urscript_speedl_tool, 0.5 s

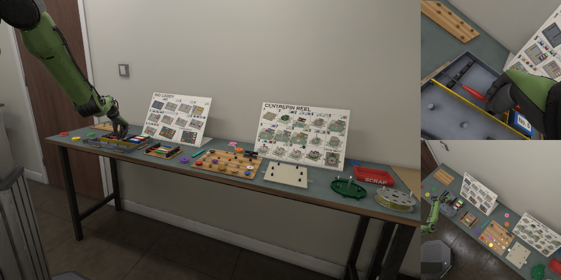R -507 416 1220, -4 99 -15, 38 15 91, 1, tips 15 39 124, 24 55 125, 6 55 125, -10 41 60. Base. Camera 455, 1 32 95, 100 -3 0

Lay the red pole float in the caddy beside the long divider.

speedl(in_tool([-0.001, 0.006, 0.025, 0.03, 0.00, 0.00]), a=5)
rq_move(255)
set_thumb([0.000, 0.000, 0.000])
set_index([0.000, 0.000, 0.000])
set_middle([0.000, 0.000, 0.000])
set_ring([0.000, 0.000, 0.000])
set_base([0.000, 0.000, 0.000])
